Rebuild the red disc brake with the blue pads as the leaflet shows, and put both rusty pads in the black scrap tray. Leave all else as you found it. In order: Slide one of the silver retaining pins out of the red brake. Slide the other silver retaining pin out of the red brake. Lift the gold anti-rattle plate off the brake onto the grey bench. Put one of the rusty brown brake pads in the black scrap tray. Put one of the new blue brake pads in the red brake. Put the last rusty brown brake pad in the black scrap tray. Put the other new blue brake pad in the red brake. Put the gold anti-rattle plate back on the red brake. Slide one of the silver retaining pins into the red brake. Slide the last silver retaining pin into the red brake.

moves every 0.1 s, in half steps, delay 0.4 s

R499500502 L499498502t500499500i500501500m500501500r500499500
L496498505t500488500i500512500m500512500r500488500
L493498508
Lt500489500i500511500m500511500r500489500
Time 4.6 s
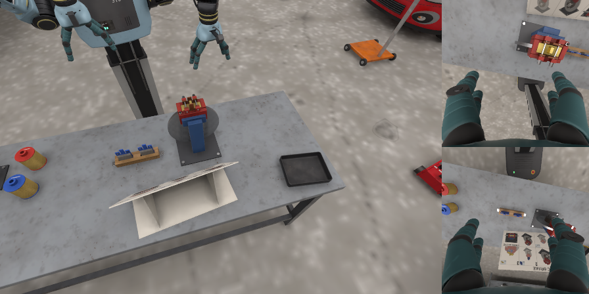C557 R395598410500600500589500545112t519434631i519566631m481566631r481434631e319546424 L489617427500600500411500455112t519566631i519434631m481434631r481566631e496574503

R496498502 Lt500489500i500511500m500511500r500489500
Lt500489500i500511500m500511500r500489500
L497500503t500489500i500511500m500511500r500489500
Lt500489500i500511500m500511500r500489500
Lt500489500i500511500m500511500r500489500
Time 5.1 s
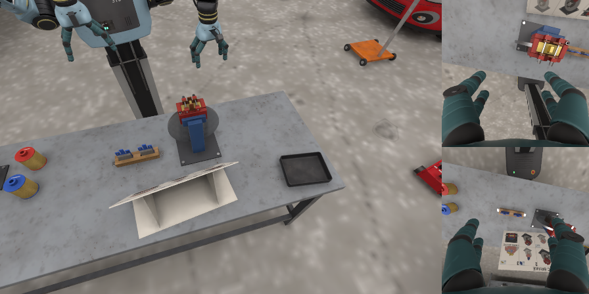C557 R395598410500600500589500545112t519434631i519566631m481566631r481434631e319546424 L488617428500600500411500455090t519553631i519446631m481446631r481554631e496574503

Lt500489500i500511500m500511500r500489500
Lt500488500i500512500m500512500r500488500
Lt500488500i500512500m500512500r500488500 B501504498
Lt500489500i500512500m500512500r500488500 B503511493
Lt500494499i500506499m500506499r500494499 B506521486
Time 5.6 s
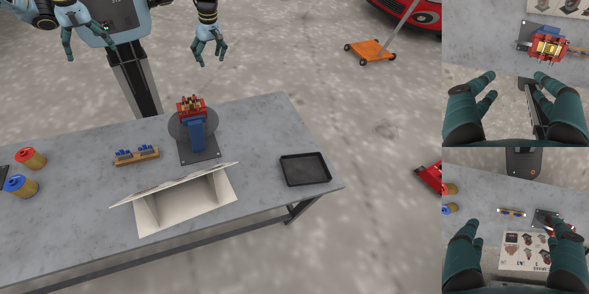C557 R395598410500600500589500545112t519434631i519566631m481566631r481434631e319546424 L488617428500600500411500455060t519537631i519461632m481461632r481539632e497574503

Lt500497499i500506499m500506499r500494499 B509530480
Lt500496498i500506498m500506498r500494498 B512539475
Lt500499500i500502500m500502500r500498500 B514546471
Lt500496499i500507498m500507498r500494498 B516552467
Lt500501501i500501501m500501501r500500501 B517557464
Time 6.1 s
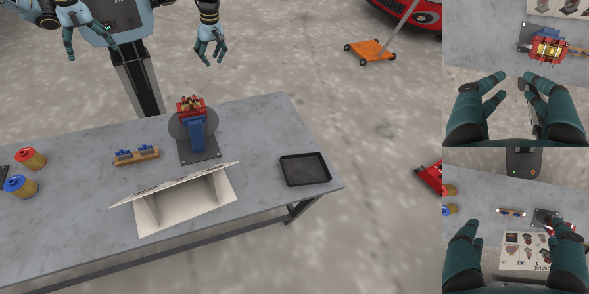C557 R396598410500600500591500542112t519434631i519566631m481566631r481434631e322546426 L491617426500600500409500458027t519520631i519477631m481477631r481523631e501574502

Lt500497499i500506498m500506498r500494498 B518560462
Lt500502501i500498501m500498501r500501501 B519562461
B519561461
B519560461
B518557463
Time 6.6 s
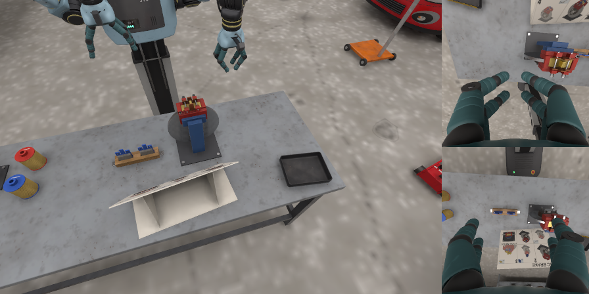C557 R413598412500600500595500531112t519434631i519566631m481566631r481434631e339546436 L509617416500600500405500469018t519517630i519483630m481483630r481518630e525574491

B516552466
R495500503 B514546471
B511539475
B509531480
B506522486
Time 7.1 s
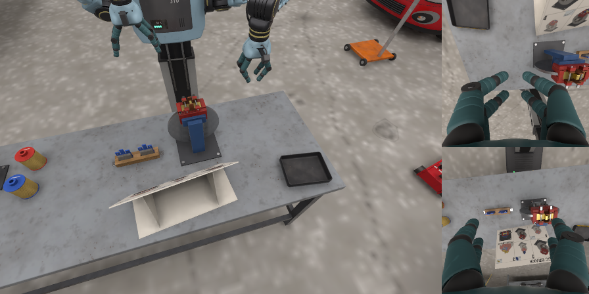C557 R431598412500600500598500519112t519434631i519566631m481566631r481434631e362546446 L526617404500600500402500481021t519519631i519481631m481481631r481518631e554574474

B504512492
hold
hold
hold
L500498503
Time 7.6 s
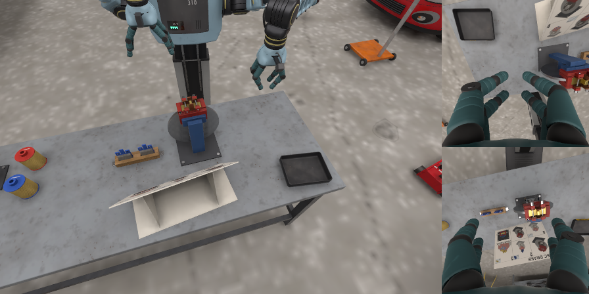C557 R443598410500600500600500510112t519434631i519566631m481566631r481434631e376546450 L537617394500600500400500490021t519519631i519481631m481481631r481519631e570574462

hold
hold
hold
hold
hold
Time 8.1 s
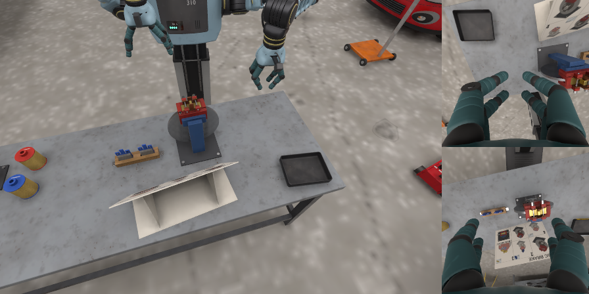C557 R442598410500600500600500510112t519434631i519566631m481566631r481434631e377546450 L536617394500600500400500490021t519519631i519481631m481481631r481519631e571574461

R493500499500492500500t500511500i500490500m500490500r500510500
R491504495500482500500t500512500i500488500m500488500r500512500
R486508488500472500500t500511500i500489500m500489500r500511500
R482510484500464500500t500510499i500490499m500490499r500510499
R478510483500458500500t500511500i500489500m500489500r500511500
